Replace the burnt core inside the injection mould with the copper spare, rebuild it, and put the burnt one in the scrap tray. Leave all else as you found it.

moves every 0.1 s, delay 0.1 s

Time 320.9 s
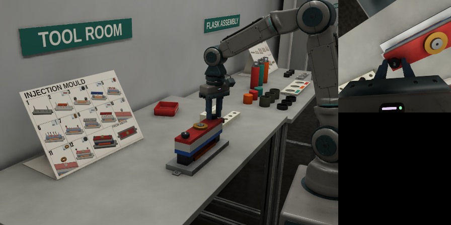C518 R540613569500600500430500429036e607518526

R500500500500498500500
R500500500
hold
R500500500500504500486
R500500500500524500500
R500500500500546500500
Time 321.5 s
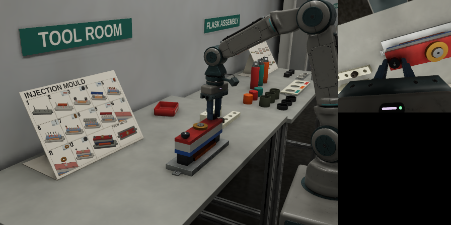C518 R540613569500600500432500427031e607518526

R500500500500558499500
R500500500500560499500
R500500500500560500500
R500500500500560500500
R500500500500559499500
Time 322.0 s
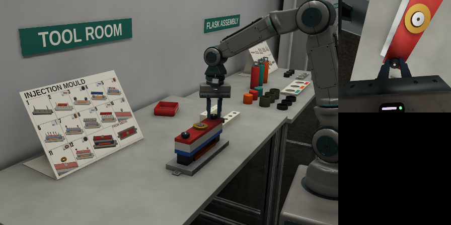C518 R540613569500600500401500514025e606518525

R500500500500559499500
R500500500500560499500
R500500500500560499500
R500500500500560499500
R500500500500560499500
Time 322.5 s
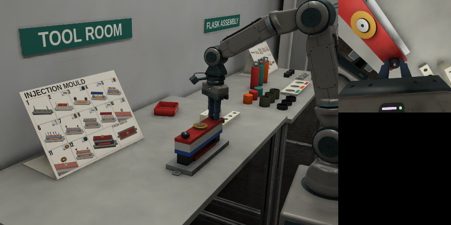C518 R540613569500600500476500597025e605518523

R500500500500560499500
R500500500500560499500
R500500500500560499500
R500500500500560500500
R500500500501560500500
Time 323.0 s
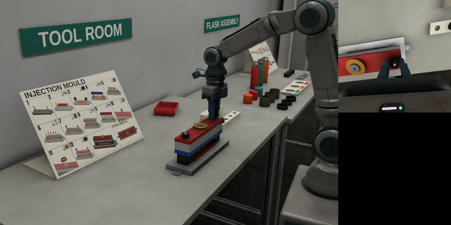C518 R540613569500600500567500574025e604518522

R500500501501560499500
R500500501500559499500
R500500501500559500500
R500500500500560500500
R500500500500560499500
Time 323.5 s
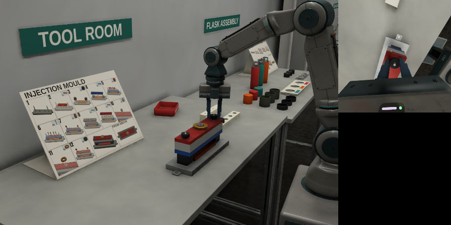C518 R540613569500600500597500477025e603518520

R500500500500560499500
R500500500501560499500
R500500500501560499500
R500500500500560499500
R500500500500560500500
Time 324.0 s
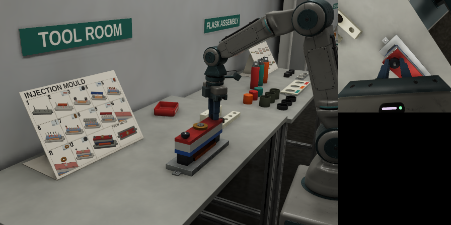C518 R540613569500600500525500403026e602518518

R500500500500556500500
R500500500500536500500
hold
hold
hold
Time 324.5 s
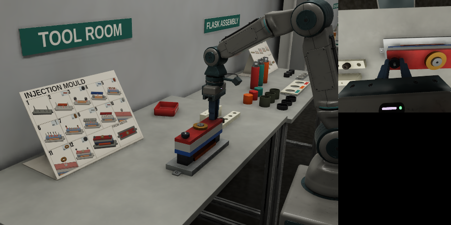C518 R540613569500600500452500412025e601518517

R500500500500477500514
R500500500500454500511
R500500500500443500500
R500500500500442500500
R501500501500442500500
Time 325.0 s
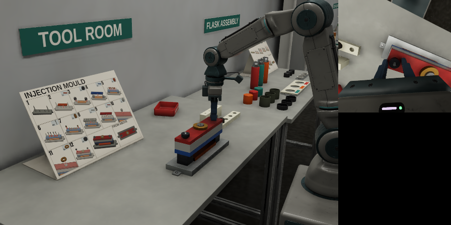C518 R540613569500600500513500401036e601518518

R501500501499442501500
R500500500499442501500
R500500499500442500500
R500500500500442500500
R500500500500442500500
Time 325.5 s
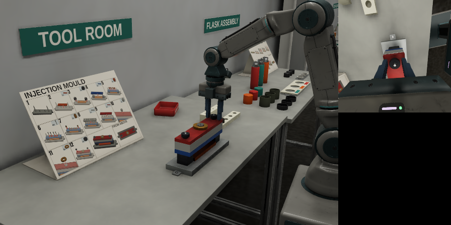C518 R540613569500600500592500462036e603518520

R500500500499442500500
R500500500499446500500
R500500500500466500500
R500500500500487501500
hold
